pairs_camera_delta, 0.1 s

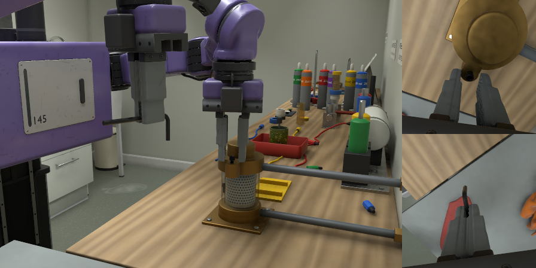R -63 -27 492, 2 97 23, 69 16 -71, 4. L 52 32 677, 0 98 22, 99 4 -15, 22. Base. Camera 323, 0 -98 -22

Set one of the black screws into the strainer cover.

R: position x=+0 y=+0 z=+0 grip=-3 | L: position x=+0 y=-15 z=-1 | base forward=+0 left=+0 turn_left=+0.0
